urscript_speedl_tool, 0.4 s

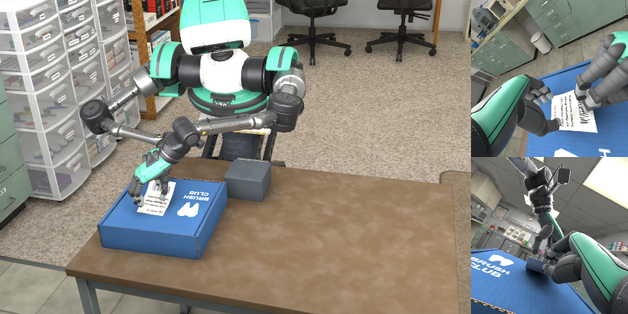R -250 809 1317, 0 48 -88, -17 -86 -48, 0, tips 15 42 123, 24 52 125, 7 53 125, -10 43 56, -22 42 51. L -268 811 1243, -3 100 -1, 99 3 15, 40, tips 15 -19 124, 21 -74 125, 4 -74 125, -12 -75 121, -27 -77 109. Base. Camera 926, -3 49 87, 100 5 0

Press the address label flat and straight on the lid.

speedl(in_tool([0.000, 0.000, 0.000, 0.00, 0.00, 0.00]), a=5) # right
rq_move(255) # right
set_thumb([0.000, 0.000, 0.000]) # right
set_index([0.000, 0.000, 0.000]) # right
set_middle([0.000, 0.000, 0.000]) # right
set_ring([0.000, 0.000, 0.000]) # right
set_little([0.000, 0.000, 0.000]) # right
speedl(in_tool([0.003, 0.000, 0.016, 0.00, 0.00, 0.00]), a=5) # left
rq_move(149) # left
set_thumb([0.000, 0.000, 0.000]) # left
set_index([0.000, 0.000, 0.000]) # left
set_middle([0.000, 0.000, 0.000]) # left
set_ring([0.000, 0.000, 0.000]) # left
set_little([0.000, 0.000, 0.000]) # left
set_base([0.000, 0.000, 0.000])
